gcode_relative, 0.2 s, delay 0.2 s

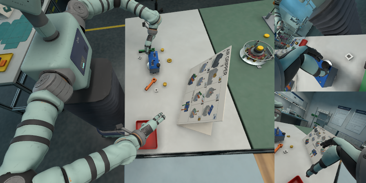R 387 -307 1086, 14 50 -85, 88 32 34, 81, tips 13 -10 103, 18 89 104, 3 90 105. L 404 227 968, 0 0 -100, 42 91 1, 36, tips 13 -15 105, 18 -64 106, 3 -63 105. Base. Camera 386 -480 1714, -9 46 -88, 99 -3 -12

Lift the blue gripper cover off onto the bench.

T2 G91 G1 X4.3 Y-9.1 Z5.4 A-0.1 B-0.4 C17.1 S31.3
T2 M100 (thumb) 0.3 2.0 0.1
T2 M100 (index) -0.5 -1.7 0.1
T2 M100 (middle) 0.0 1.3 -0.4
